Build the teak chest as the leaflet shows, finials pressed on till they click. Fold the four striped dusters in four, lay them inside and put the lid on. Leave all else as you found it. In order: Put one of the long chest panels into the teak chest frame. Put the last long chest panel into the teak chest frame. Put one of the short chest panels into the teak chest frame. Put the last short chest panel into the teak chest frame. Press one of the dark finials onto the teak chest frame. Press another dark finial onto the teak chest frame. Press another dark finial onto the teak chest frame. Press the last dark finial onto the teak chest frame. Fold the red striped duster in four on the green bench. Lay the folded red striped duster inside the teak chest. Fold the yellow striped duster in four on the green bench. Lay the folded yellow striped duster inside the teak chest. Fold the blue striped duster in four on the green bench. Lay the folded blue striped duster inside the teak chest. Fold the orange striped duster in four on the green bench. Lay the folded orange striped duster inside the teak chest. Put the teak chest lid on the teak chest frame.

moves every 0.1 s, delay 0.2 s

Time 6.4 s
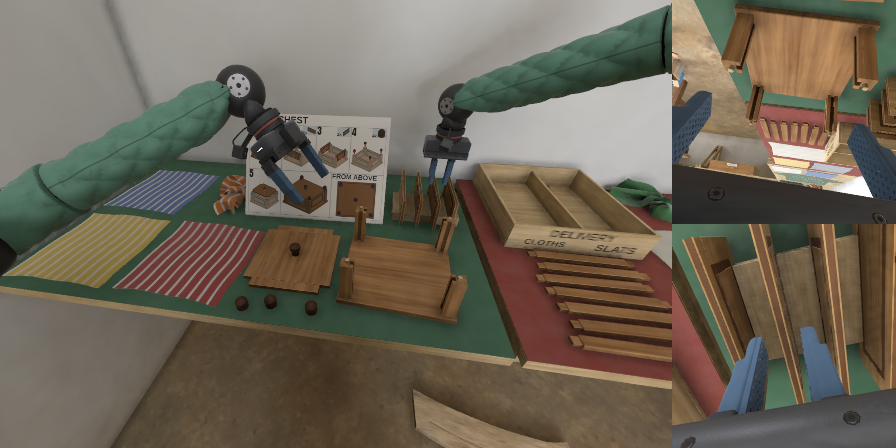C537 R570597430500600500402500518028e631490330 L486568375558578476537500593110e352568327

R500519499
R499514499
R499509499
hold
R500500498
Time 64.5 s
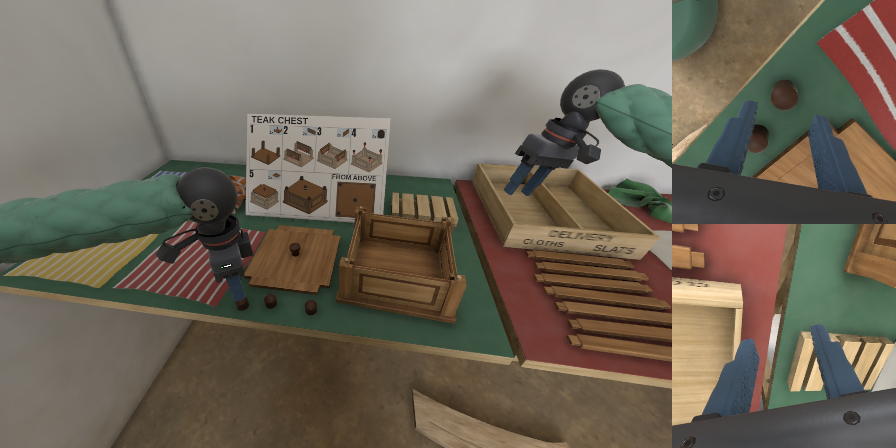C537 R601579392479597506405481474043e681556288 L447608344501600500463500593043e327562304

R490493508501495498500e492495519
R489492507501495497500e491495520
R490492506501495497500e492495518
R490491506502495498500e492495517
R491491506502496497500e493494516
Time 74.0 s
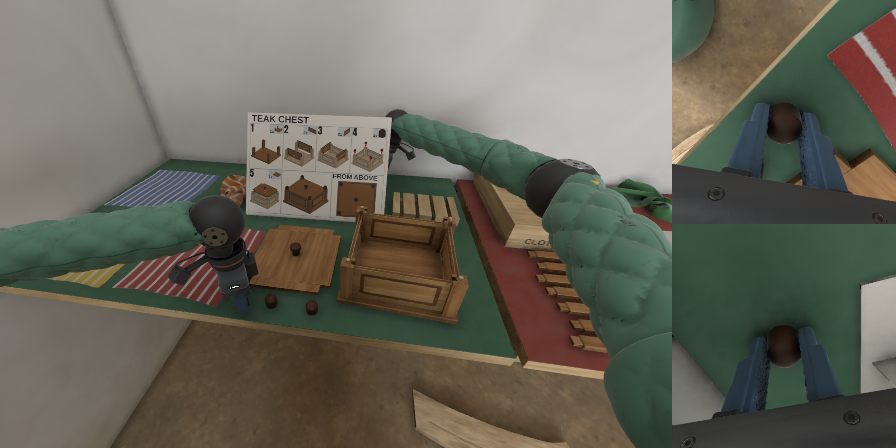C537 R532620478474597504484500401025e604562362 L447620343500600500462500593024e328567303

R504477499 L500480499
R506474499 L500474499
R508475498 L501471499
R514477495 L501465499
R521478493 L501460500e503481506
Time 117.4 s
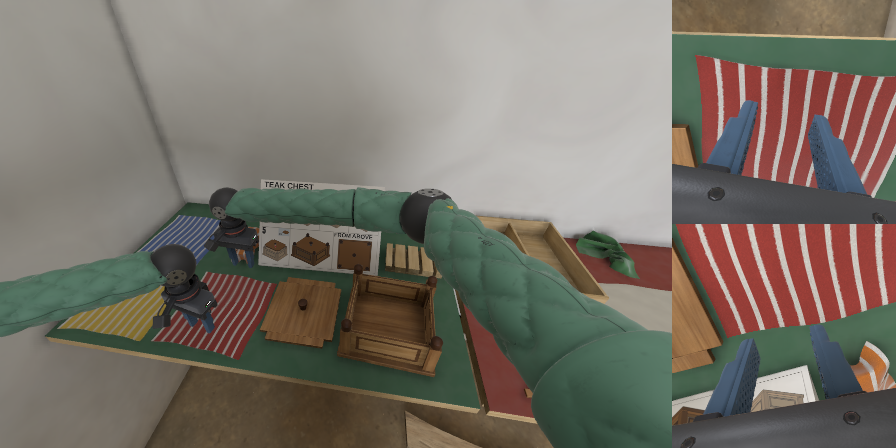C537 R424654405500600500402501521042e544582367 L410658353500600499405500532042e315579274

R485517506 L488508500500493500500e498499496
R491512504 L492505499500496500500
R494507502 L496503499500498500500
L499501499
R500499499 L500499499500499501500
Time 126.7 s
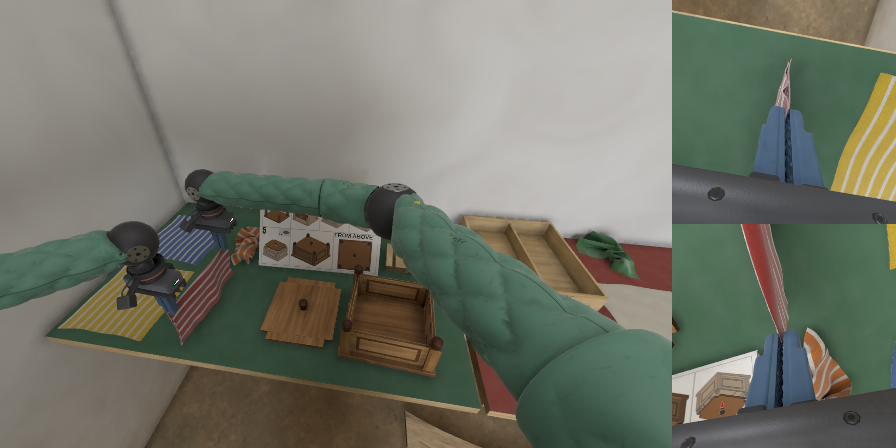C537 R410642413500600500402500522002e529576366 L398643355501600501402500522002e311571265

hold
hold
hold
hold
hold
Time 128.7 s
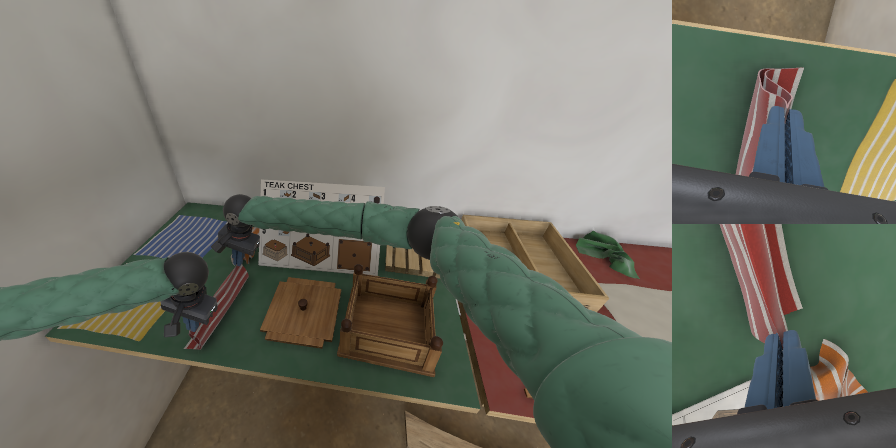C537 R421658410472596506406471521002e558593365 L408658353472596507406471521002e321581284

R517513497502500511500 L518513497502500510500e521514528
R518513496502500511500 L518513496502500511500e522513529
R518512496502500511500 L518512496502500511500
R519512496502500510500 L519512496502500510500
R519510497502500509500 L519510496502500509500
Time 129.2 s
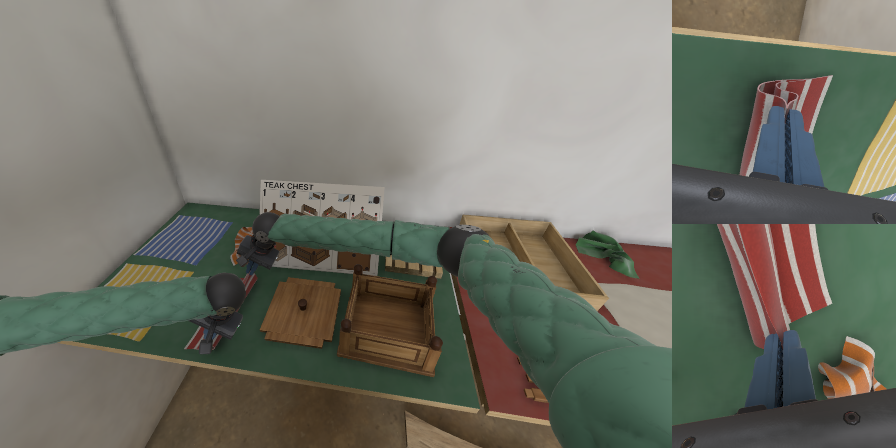C537 R429667409454588511414453519002e575603360 L417667351455588510414453519002e331589298

R518508497502500507500 L518508496502500507500e522505525
R515506496501500504500 L515506496501500504500e518496523
R510501497 L511501498e512494516
R506500498 L506500498e507499508
Le503499504
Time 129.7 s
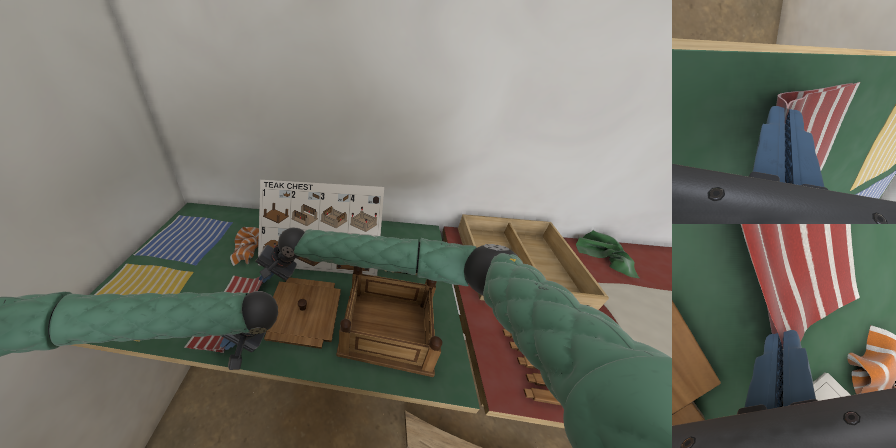C537 R437672407444582513420443518002e586609355 L425672350444582513420443518002e340591308

hold
hold
hold
R502498499500500500520 L502498499500500500520
hold
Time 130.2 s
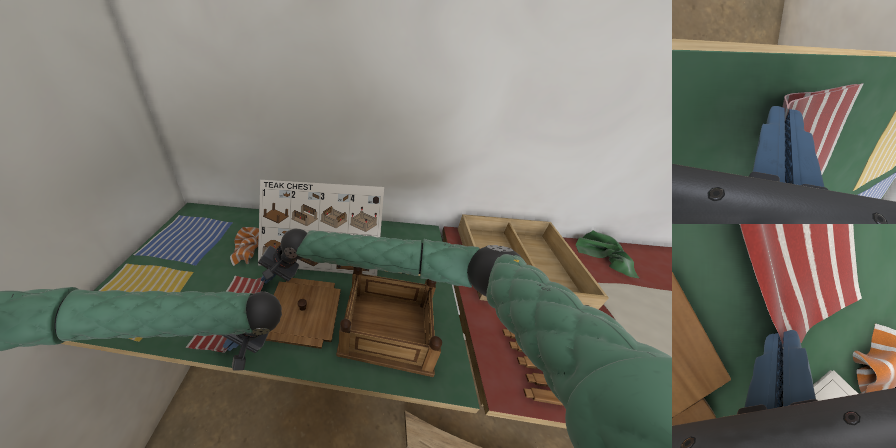C537 R439672407444582513420443518002e586609355 L426672350444582513420443518002e341590309

hold
R500499499
hold
hold
hold
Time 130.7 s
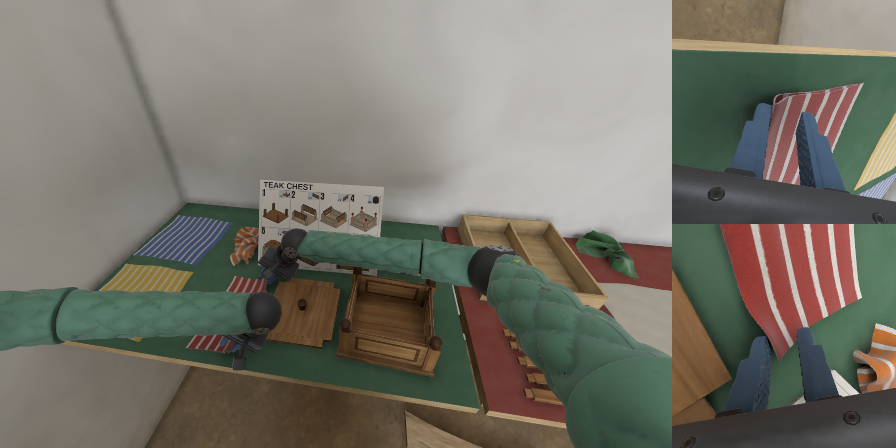C537 R439672407444582513420443518022e586609355 L426672350445582513420443518022e341590309

R503495499 L503495499e503496505
R506491498500500500505 L506491498500500500505e505490510
R510486497 L510486497e508483515
R512483496500500500508 L512482497500501500508e510477518
R512480496501498500500 L512480498500503500500e509471519
R510482496502495499500 L508483498498505499500e506472514
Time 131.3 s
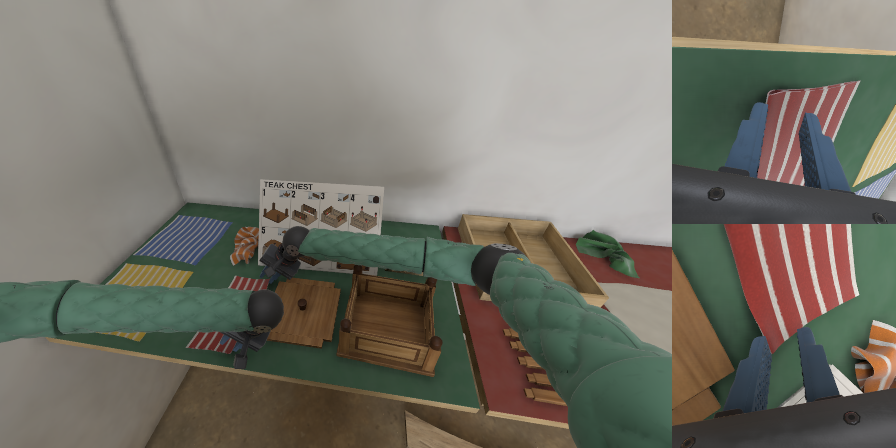C537 R441668406445582513420443518030e591606355 L429668349445582513420443518030e344583315

R506485497503491497500 L502487500497509497500e498476504
R501491496504487496500 L496492503496513496500
R499495496505485495500 L493495503495515495500
R499494497505485495503 L493495503495516495503
R499494497504485495500e487489508 L493495503495516495500
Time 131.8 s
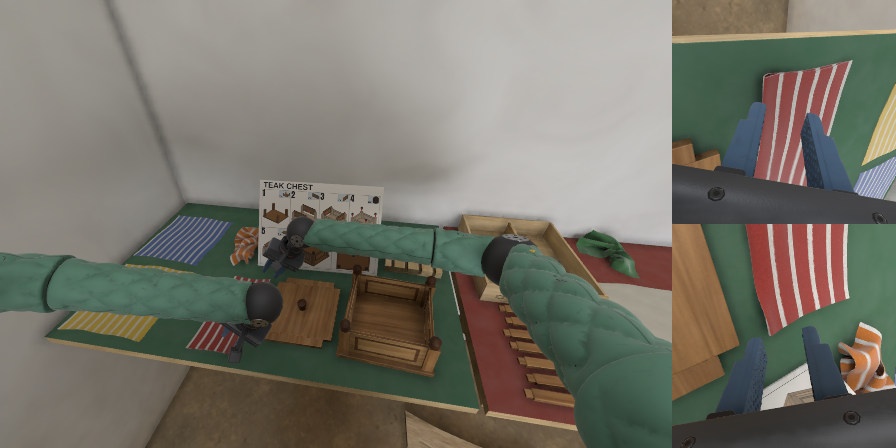C537 R444662405447584509416446502030e591601357 L430662350451585518422448534030e340571315

R499495497504486495504 L494495503495515495500
R500494498505486495500 L495494503495515495500
R500495497505485495500 L494494503495516495500e486488485
R500494497505485495500 L493495503496516495500e487487485
R499494497505485495500 L494495502496515495503
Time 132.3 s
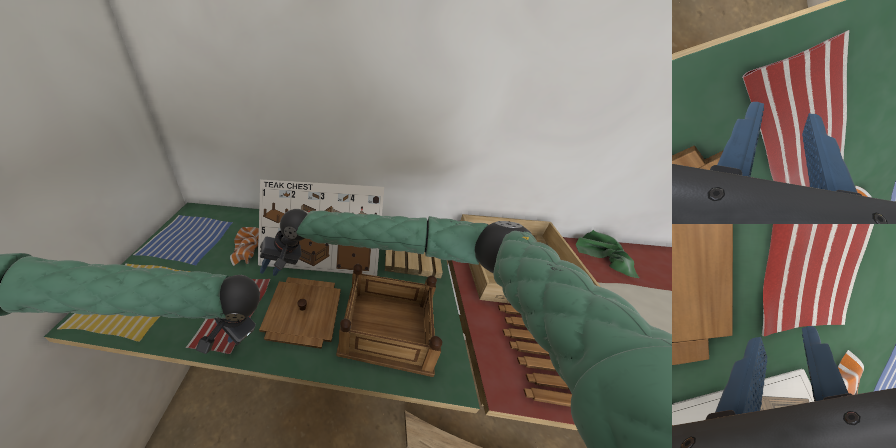C537 R444659404453588502414456474034e587594361 L426659352465591521431460561033e331564306

R500494497505485495500 L494495502495515495500
R500495497505486495500 L494494503495515495500
R500495498505486495500 L494494503495515495500
R500494498505485495503 L494495502496516496504
R500493498505485495500e484490506 L494495501496516496500
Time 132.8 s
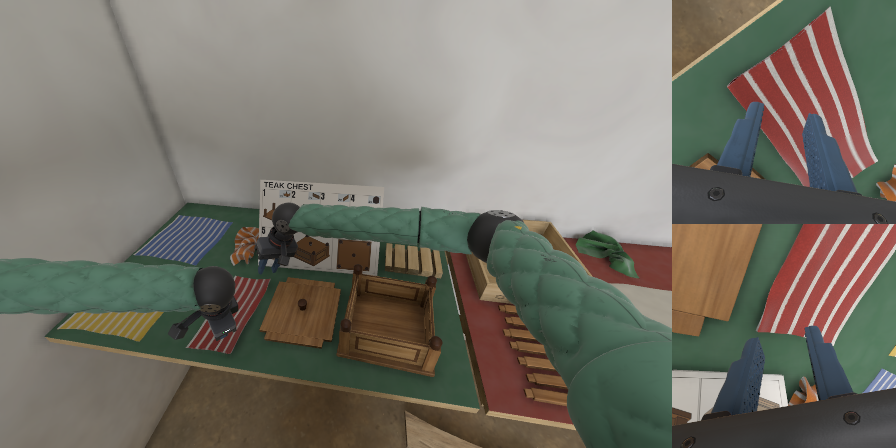C537 R443657403461592499421466450034e584590363 L423658354479595521447471579033e325560298

R500494497505485495504e484489506 L494494501495515495500
R500495497505485495500 L494494502495515495500
R500494498505485495500 L494494502495515495500
R500494498504486495500 L494494502496515495500e496494492
R500495498504486495500 L494494501496515495503
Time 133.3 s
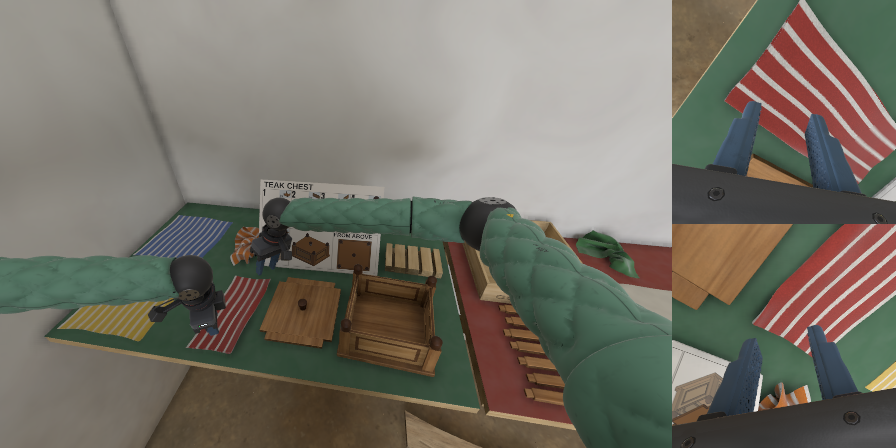C537 R443655402471596498438480424038e578583366 L419655355495599516473484595037e319555288

R500494499505485495500 L494494501495515495500
R500494499505485495503 L493495501495516495500
R500494498505486495500 L493494501495516496500
R499495497505486495504 L494494501495515496500
R499496494505487496500 L494495505496513496500
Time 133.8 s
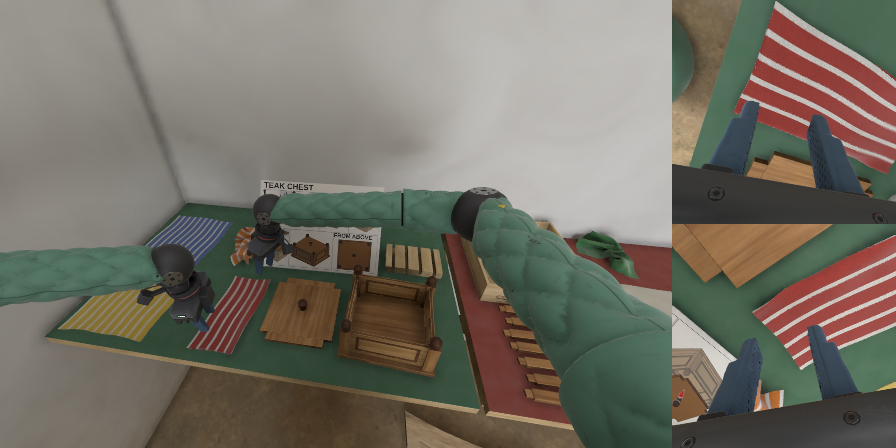C537 R442653402481598500460492409040e573578368 L414654356507600506501494600040e316553282

R497499488504489497500e487497502 L494498510497512496500
R493505476502493498500e487502501 L495504522498508497503e508501518
R489509465e485508500 L496509534499504499500
R489511463e486511499 L497511538
R491510467500500500500e487510499 L498511535
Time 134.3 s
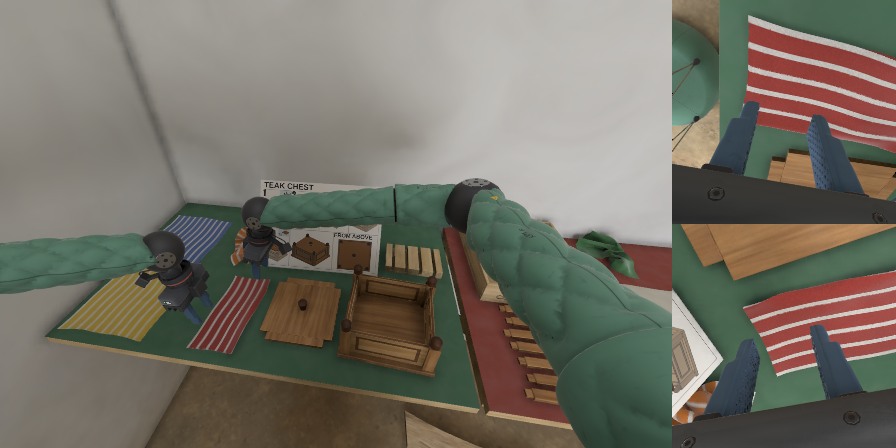C537 R439654394486599503478500403042e569576369 L411654365514599498521499598043e318552287

R492509471 L498509530
R493506477 L499506523
R496503483 L499503515
R498501489 L500502509
R499500494 L501500504
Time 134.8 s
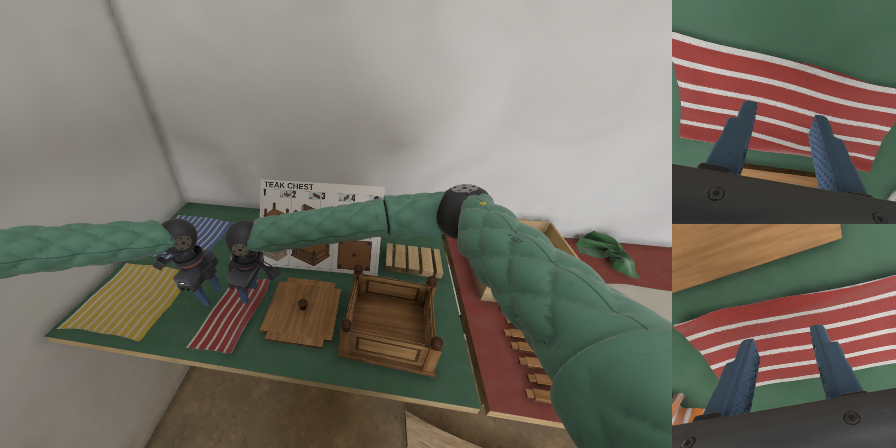C537 R434659379487599503478500403042e565579368 L410659381514599497522499598043e324555295

hold
hold
hold
R501503500 L500502499
R500508500500500500503 L500508499
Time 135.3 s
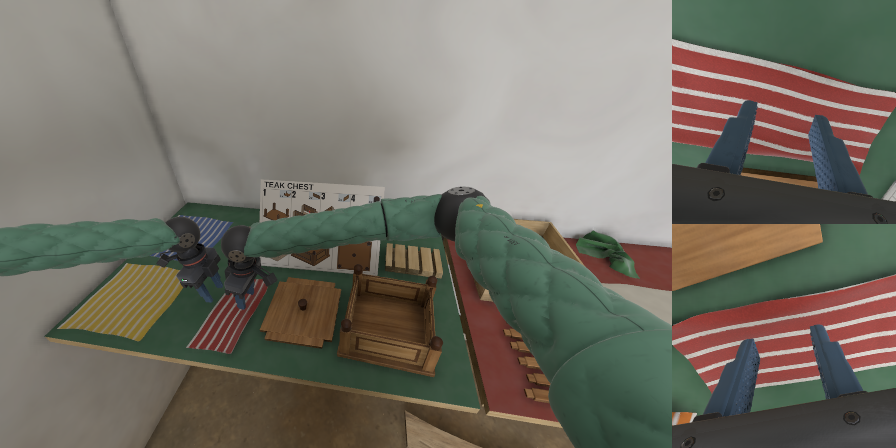C537 R433660377487599503478500402042e565580368 L409660383514599498522499598043e324555296

R498514499 L500515499499500500500
R497519500 L499519499499500501503
R498520500 L499519498e508509511
R499517500e492512497 L500516499
R500511499e492507498 L500510499
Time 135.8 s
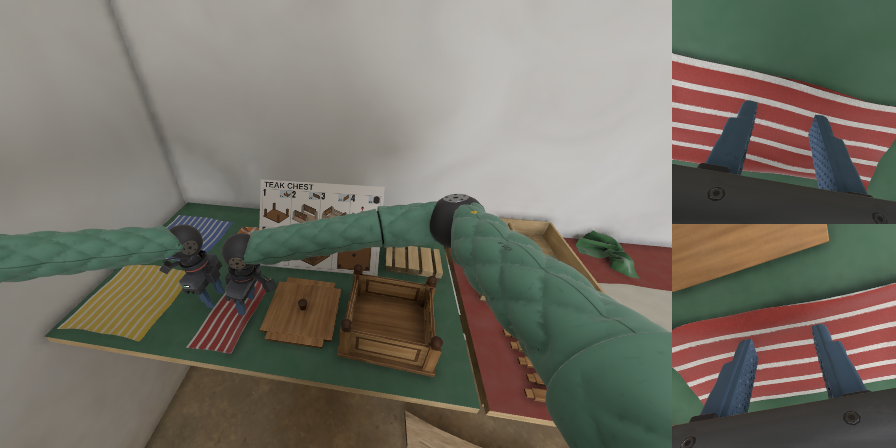C537 R432668377487599503478500403045e563585367 L409668382513599497522500598046e326558298

R500507498 L500507498
R500507498 L501507498
R501506499 L501506499
R501506499 L501506499
R501505500 L501505499
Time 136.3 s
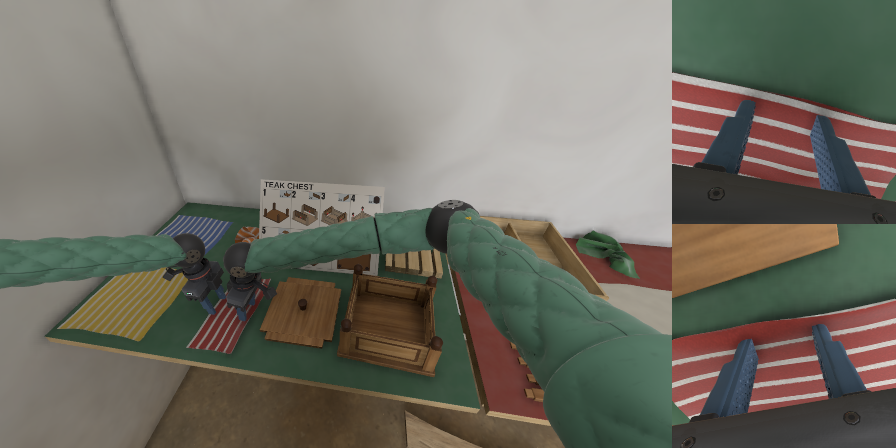C537 R432674377487599503478500402045e561587366 L408674382513599497522500598046e327560299

L501502499
L501500499
R501500499
hold
hold
R501500499501500500490 L501500499500500500490
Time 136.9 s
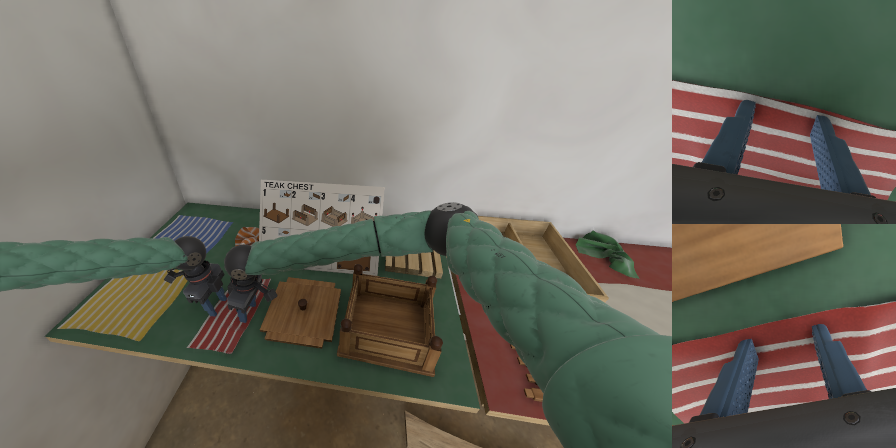C537 R432675378487599503478500402045e561588366 L408676383513599497522500598046e327561300

R501500499501500500490 L501500499500500500490
L501500499500500500490
R501500500500500500503
R501500500500500500493 L501500499500500500492
hold
R501500500500500501490
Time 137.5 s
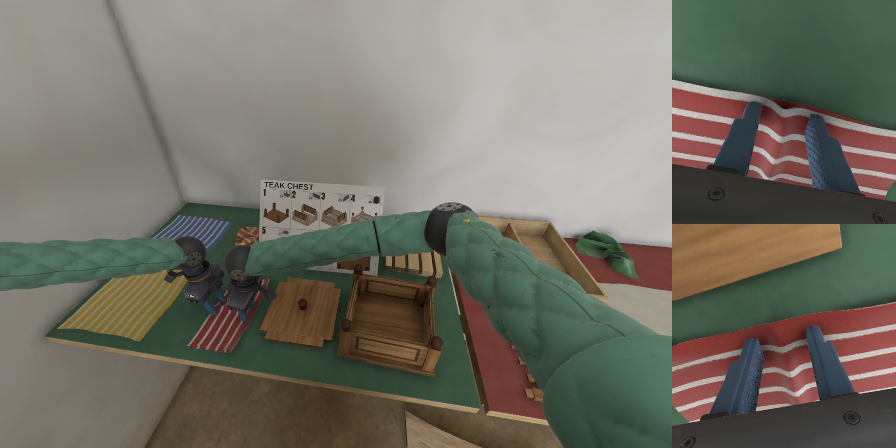C537 R431675378487599503478500402038e561588367 L408675383513599497522500598029e327561300

hold
hold
R501500499500500500492 L501500499500500500492
hold
R501500499500500500492 L501500499500500500492
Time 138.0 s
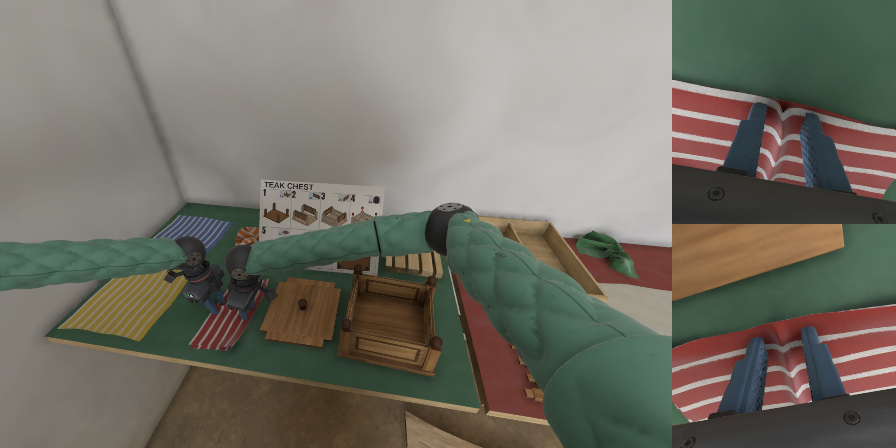C537 R432675378486599503478500402021e561588366 L408675383513599497522500598021e327561300

hold
R501500499500500500495 L501500499500500500494
hold
L501500499500500500503
hold
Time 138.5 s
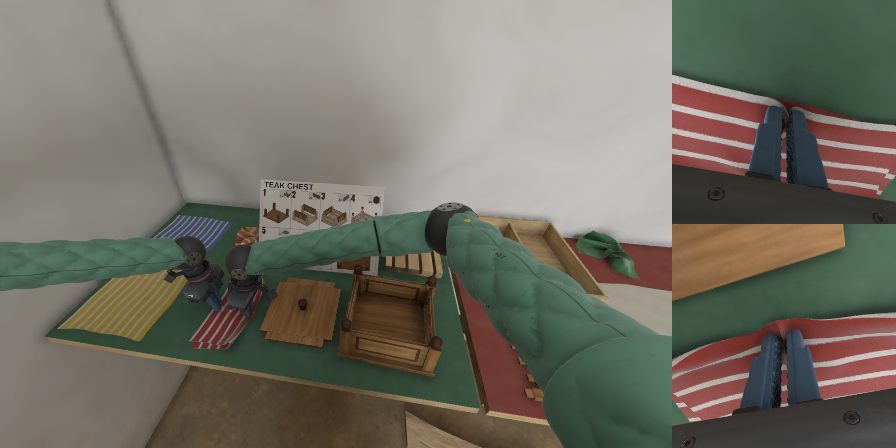C537 R432675378487599503478500402007e561588366 L408675383514599497522500598005e327561300

R501500498500500500495 L501500499500500500495
hold
hold
hold
hold
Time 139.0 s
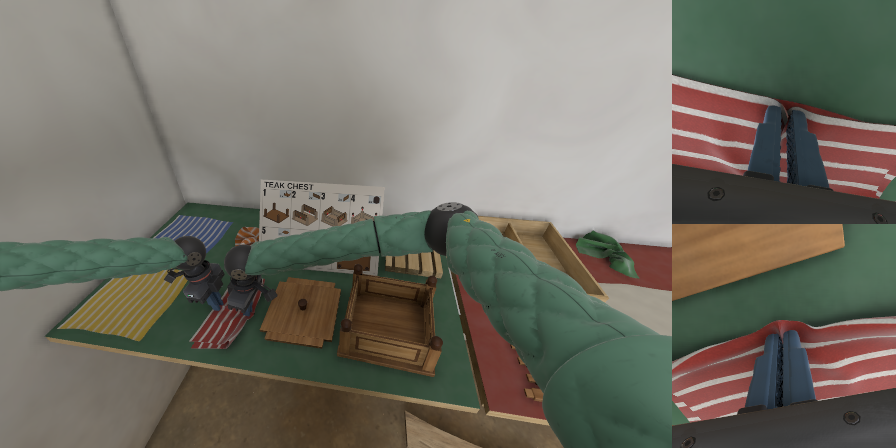C537 R432675378487599503478500402002e561588366 L408675383514599497522500598002e327562300

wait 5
R501500499500500500510 L501500499500500500510
R501500499500500500507 L501500499500500500507
hold
hold
hold
hold
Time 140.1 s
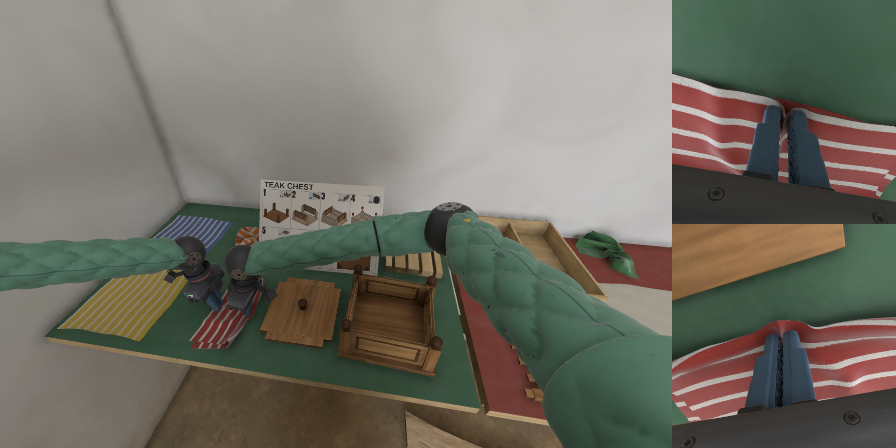C537 R432675378487599503478500402002e561588366 L408675383514599497522500598008e327562300

hold
hold
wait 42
R501500499500501500508 L501500499500500500508
hold
hold
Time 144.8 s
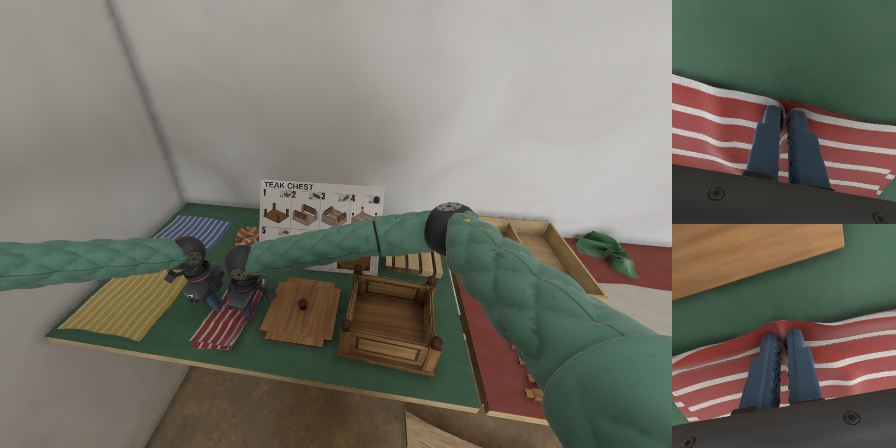C537 R431675378487599503478500402008e561588366 L408675383514599497522500598008e327562300

hold
R502500499500500501508 L500500499500500501508
hold
L501500499
hold
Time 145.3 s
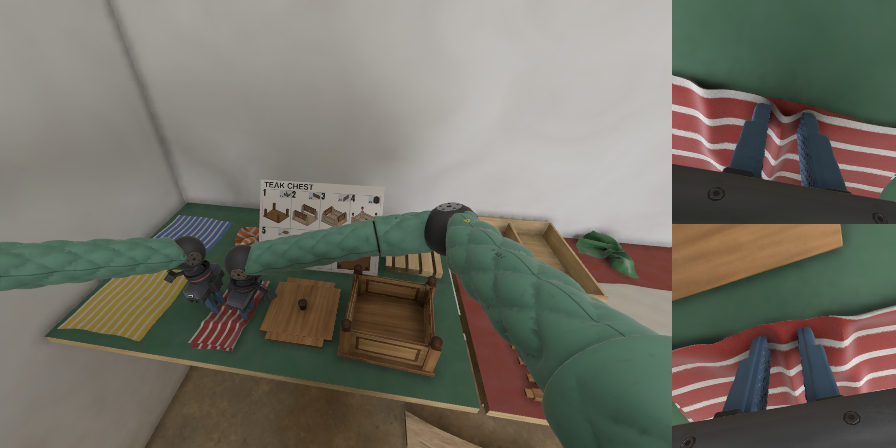C537 R432675378486599503477500403024e561588366 L408675383513599497522500598024e327561300

R501500499500500500508 L501500499500500500508
hold
hold
hold
R501500499500500500509 L501500499500500500509
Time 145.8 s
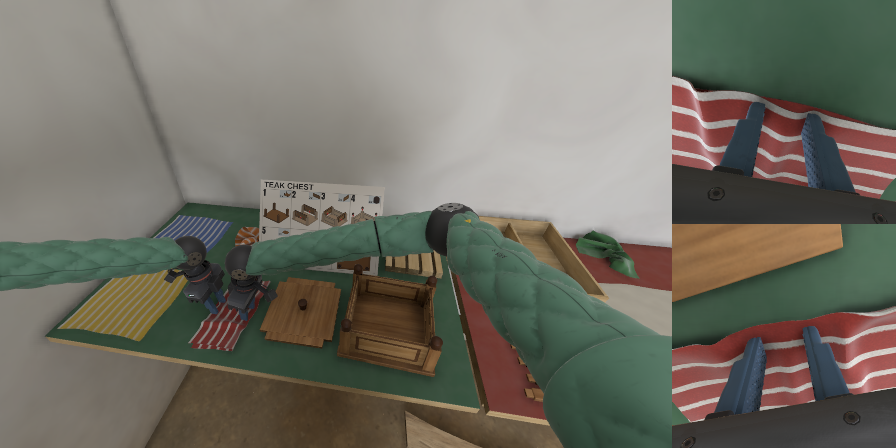C537 R432675378486599503477500403031e561588366 L408675383513599497522500598031e327561300

hold
hold
hold
R501500499500500500508 L501500498500500500508
hold
hold
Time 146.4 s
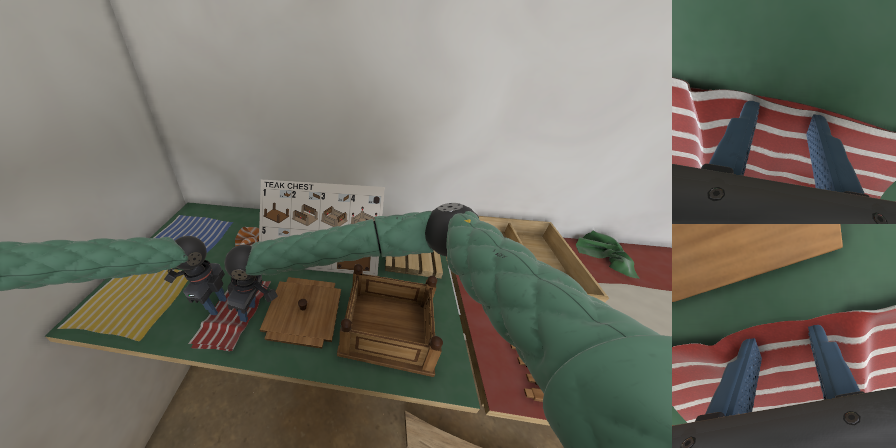C537 R432675378486599503477500403048e561588366 L408675383513599497522500598048e327562300

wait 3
R502500500 L502500499
R503500499 L504500498
R504500499 L505500498
R505500499 L506500498
R505500499 L506499498
R505500499 L505499498
R504499499 L504497499
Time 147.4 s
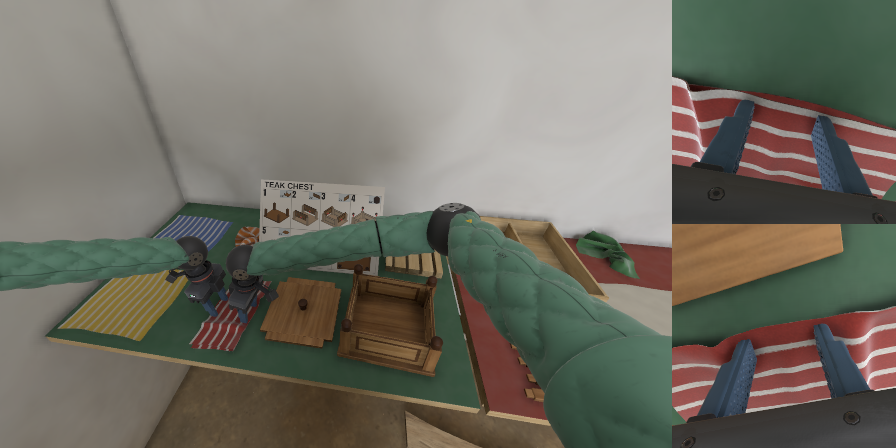C537 R433675378486599503478500403048e563588366 L410675382513599497522500598048e328562301

R503497499 L503494499
R502496499 L501493499
R501494499 L498494499
R502494498 L496496500
R503495498 L494498500
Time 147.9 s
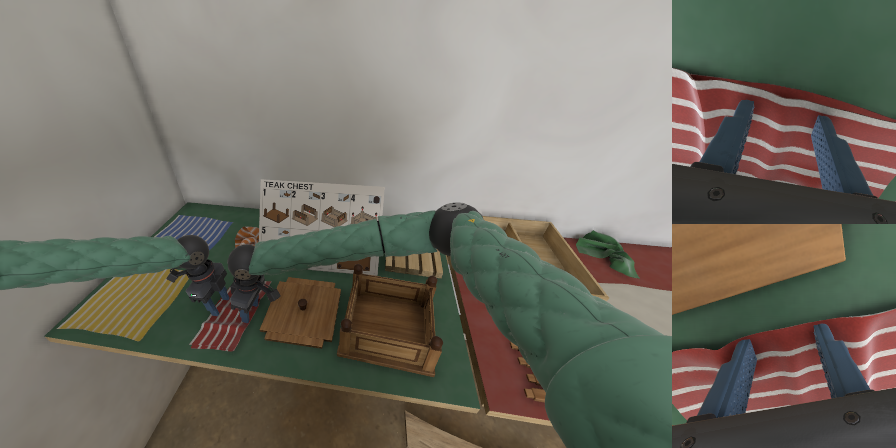C537 R434675377486599503477500403048e563588366 L410674382513599497522500598048e327561300

R504497499 L494498500
R505498499 L495498500
hold
L500499499
hold
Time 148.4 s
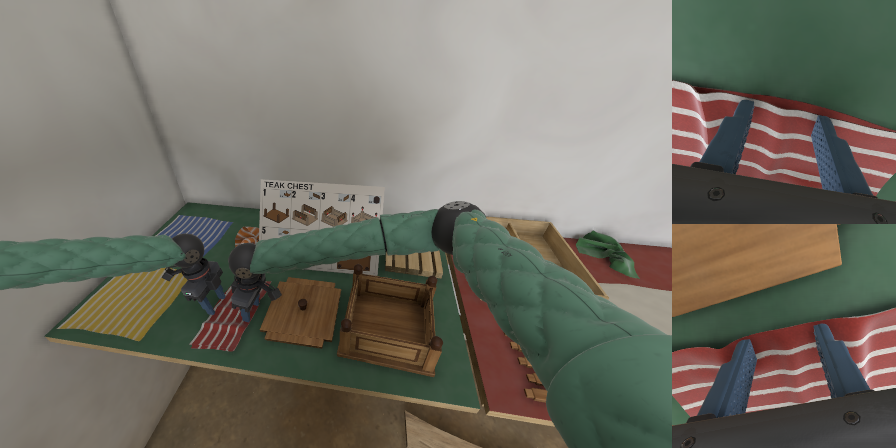C537 R435674377486599503477500403048e565587366 L407673383513599497522500598048e326561298

hold
R502499499501499500500 L499499500500500499500
R503500498
R503501498 L499499499499500498500
R502501499 L499499499
R501502499 L499501500500500499500
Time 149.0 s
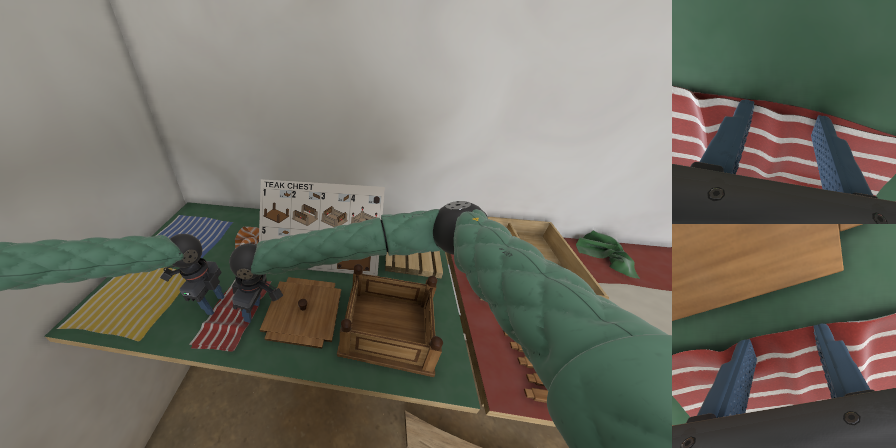C537 R436674377486599504478501402048e566588366 L407674383515599497522500598048e326562298

R501502499 L500502500
R501502499 L501503499
R501501499 L501503498
L502501498
L503499498
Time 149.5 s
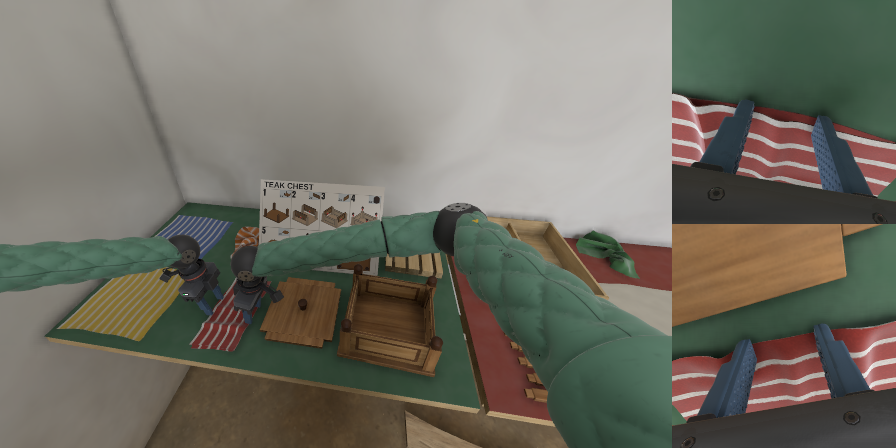C537 R436676377486599504478501402048e566589366 L406675383517599496522500598048e326563297

L504499498
L504499498
hold
hold
hold
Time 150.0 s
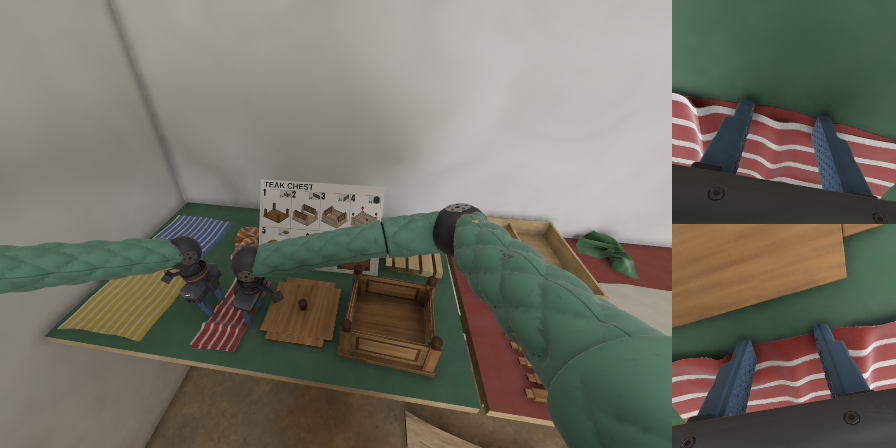C537 R436676377486599504478501402048e565589366 L407676383516599496522500598048e326563298

hold
R501500499500500500490 L501499499500500499490
R501500499500500500490 L501499499500500499490
R501499499500500500490 L501499499500500500490
Re494501500
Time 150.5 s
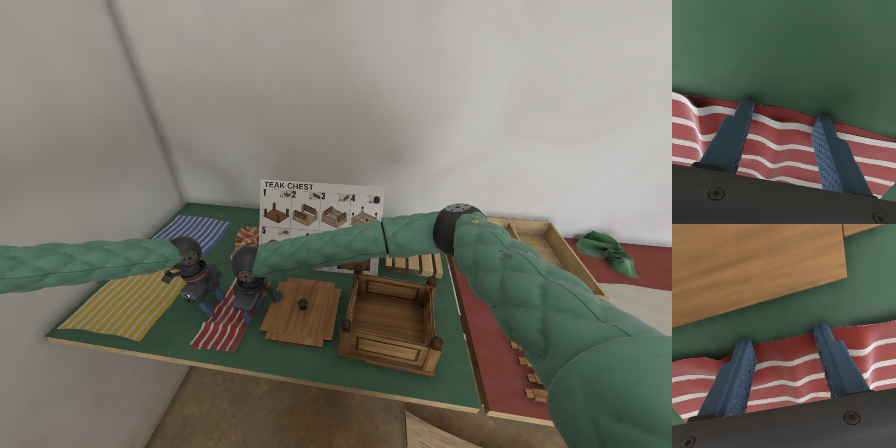C537 R436676377486599503478500402039e565589366 L407676383517598496522500598048e326563298

hold
hold
hold
R501499500500500500492 L501499499500500500490
L501499499500500500490
L501499499500500500490
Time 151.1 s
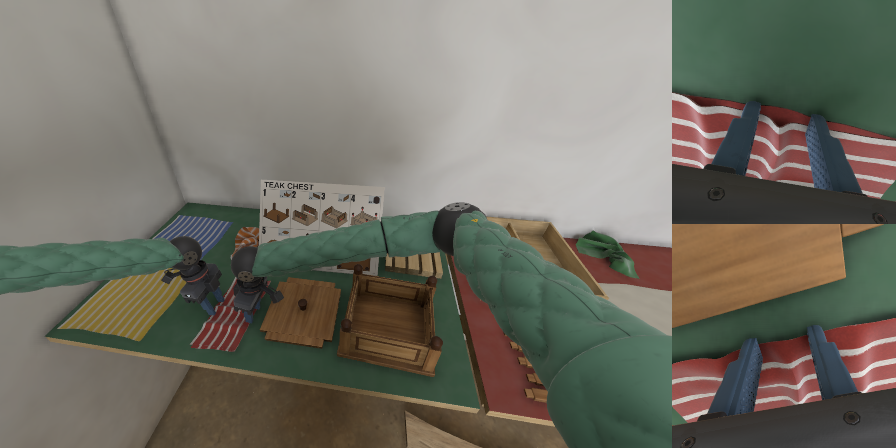C537 R436676377486599503478500402038e565588366 L407676383517598496522500598038e326563298

L501499499500500500503
R501499499500500500490 L501499499500500500494
R501499499500500500490
R501499499501500500504
hold
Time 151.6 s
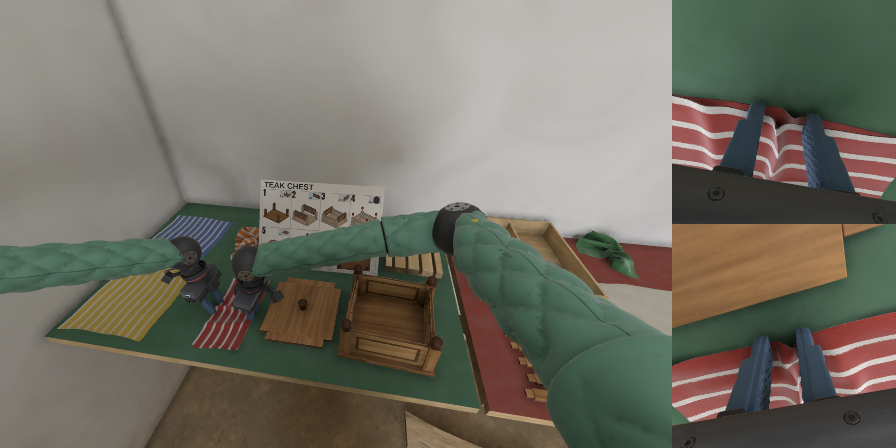C537 R436676377487599503478500402021e565588366 L407676383517598496522501598023e326563298

R501499499500500500490 L501499499501500501490
R500500499500500500490 L501499500501500501490
L501499499500500500503
R501499499
hold
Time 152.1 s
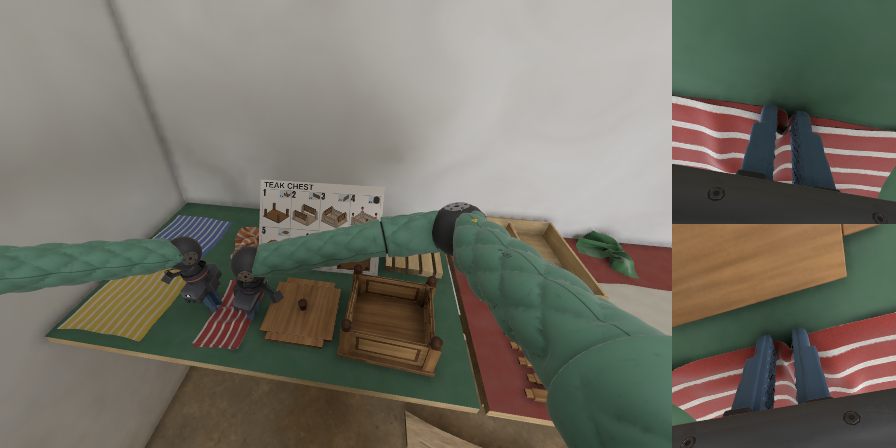C537 R436676377487599504478501402015e565588366 L407676383517599496522500598014e326563298

R501500499500500500493 L501499499500499500492
hold
hold
hold
L501499500500500500495
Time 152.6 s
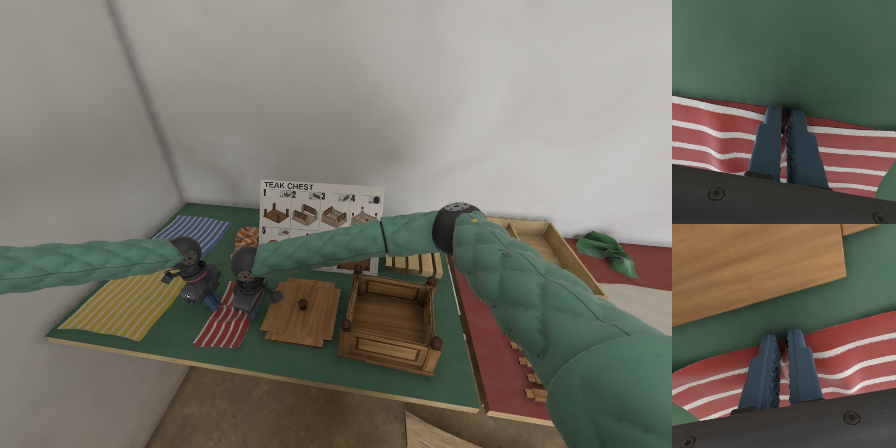C537 R436676377487599504478501402009e565588366 L407676383517598496521500598006e326563298

hold
hold
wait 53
R501496499 L501496499
R501491499 L501491499e503496505
R501485499 L501485499e502493504
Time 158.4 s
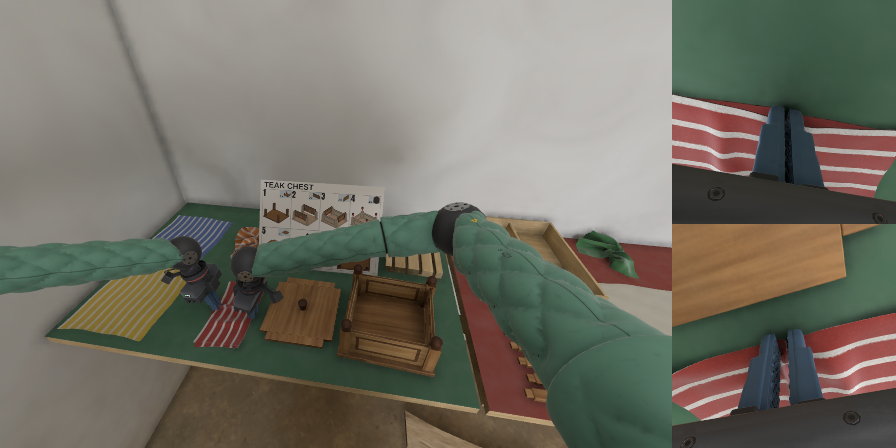C537 R435675377487599504478501402009e565588366 L407675383517598496521500598002e326563298

R502480499 L501479499e501495502
R502477499 L501476499e501495502
R501476498 L501476499
R500475499 L501476499
R500476499e498490502 L501476500
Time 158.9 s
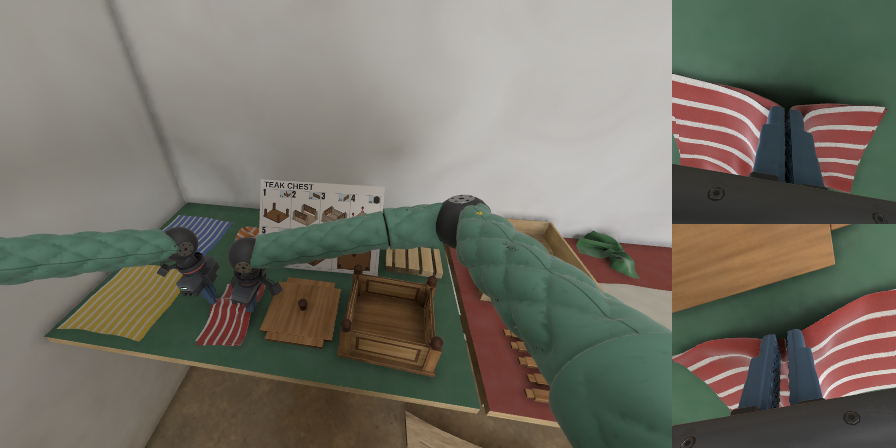C537 R436665377487599504478501402009e567583367 L407665383517598496521500598002e324557296

R501477499e498490502 L501476500
R501476499e498490502 L501476499
R501475499e498490502 L501475499
R501476499e498491502 L501475499
R502476499e497491502 L501476499
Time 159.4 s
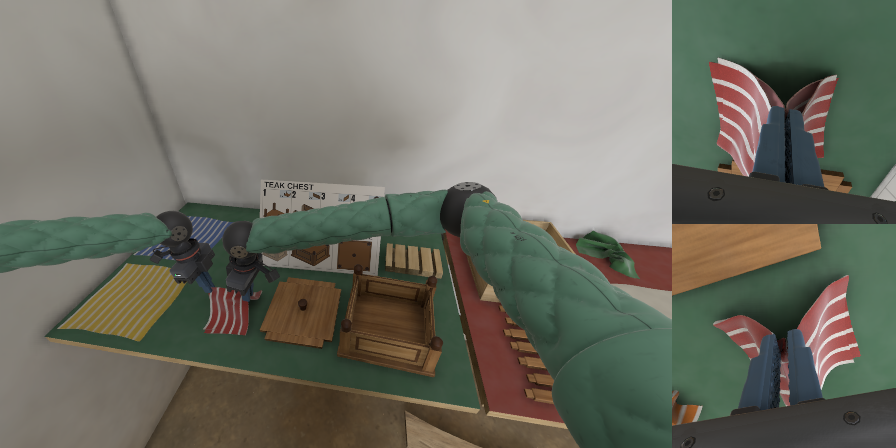C537 R436653376487599504478501402008e567576369 L407653383517598496521500598002e322553293

R502476499 L501477499
R501477499 L501477499
R501479499 L501478499
R501483499 L501483499
R501489499 L501489499
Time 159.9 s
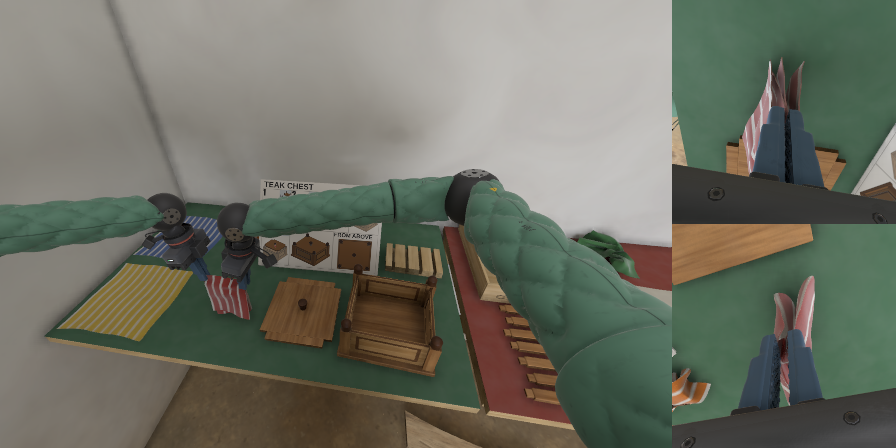C537 R436641376487599504478501402009e568569370 L407641383517598496521500598002e321548291

R501494499 L501494500
L501497500
hold
hold
hold
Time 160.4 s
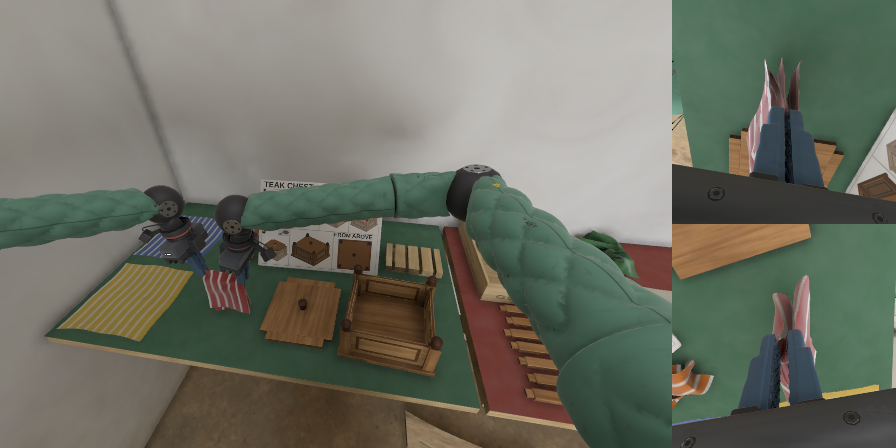C537 R436638377487599504478501402009e569568370 L407638383517598496521500598002e321548291

hold
hold
hold
L501498499
hold
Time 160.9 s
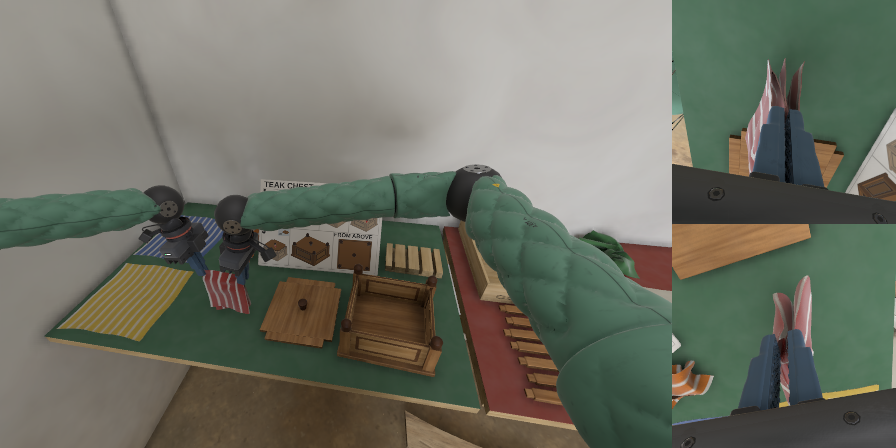C537 R436638377487599504478501402009e569568370 L407638383517598496521500598002e321548291

hold
hold
hold
hold
hold
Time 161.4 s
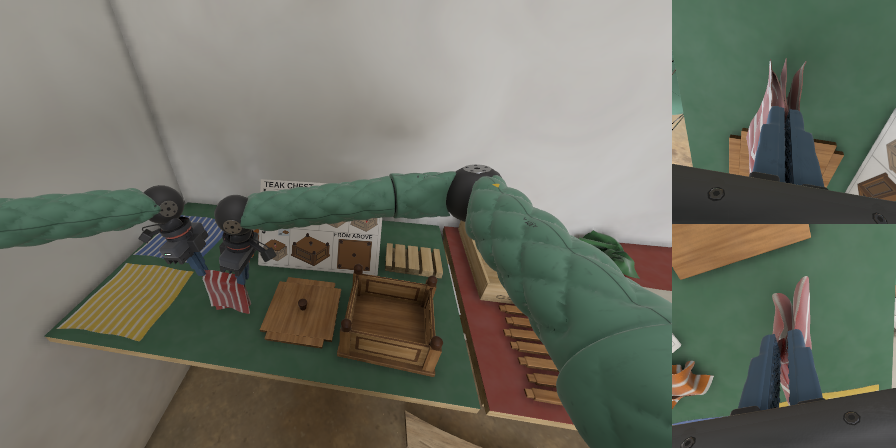C537 R436638377487599504478501402009e569568370 L407638383517598496521500598002e321548291

hold
hold
hold
hold
hold
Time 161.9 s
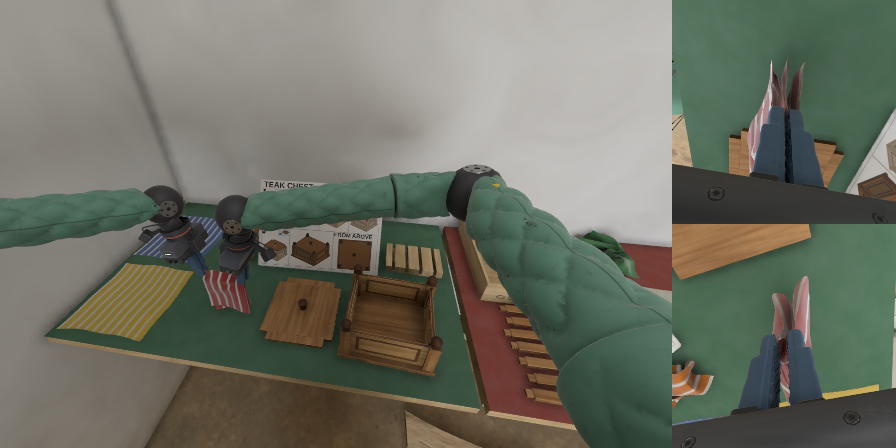C537 R436638377487599504478501402009e569568370 L407638383517598496521500598002e321548291

hold
hold
hold
hold
R502495499 L503494499
